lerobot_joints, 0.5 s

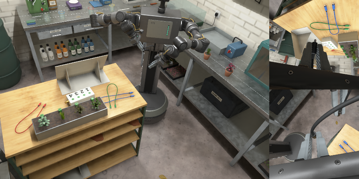R joints 107 45 -74 118 -68 26 96, 467 -138 368, 9 62 -78, 99 -14 1, 12. L joints 94 11 -75 74 -70 22 63, 569 -63 289, -9 -66 -75, 99 -14 0, 12. Torso joints 798. Base. Camera 1847 -161 1257, -72 0 -69, -7 99 7
{"right_j1.pos": 107.1, "right_j2.pos": 45.2, "right_j3.pos": -73.7, "right_j4.pos": 117.7, "right_j5.pos": -68.2, "right_j6.pos": 25.6, "right_j7.pos": 96.2, "right_grip.pos": 11, "left_j1.pos": 94.2, "left_j2.pos": 11.3, "left_j3.pos": -74.8, "left_j4.pos": 74.4, "left_j5.pos": -70.2, "left_j6.pos": 21.7, "left_j7.pos": 63.0, "left_grip.pos": 11, "t1.pos": 798.2, "forward.pos": 0.0, "left.pos": 0.0, "turn_left.pos": 0.0}

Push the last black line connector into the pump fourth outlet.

{"right_j1.pos": 107.1, "right_j2.pos": 44.5, "right_j3.pos": -73.8, "right_j4.pos": 117.2, "right_j5.pos": -68.3, "right_j6.pos": 25.5, "right_j7.pos": 96.2, "right_grip.pos": 0, "left_j1.pos": 94.0, "left_j2.pos": 11.7, "left_j3.pos": -74.8, "left_j4.pos": 74.0, "left_j5.pos": -70.2, "left_j6.pos": 22.4, "left_j7.pos": 62.4, "left_grip.pos": 0, "t1.pos": 798.2, "forward.pos": 105.6, "left.pos": 11.5, "turn_left.pos": 12.8}
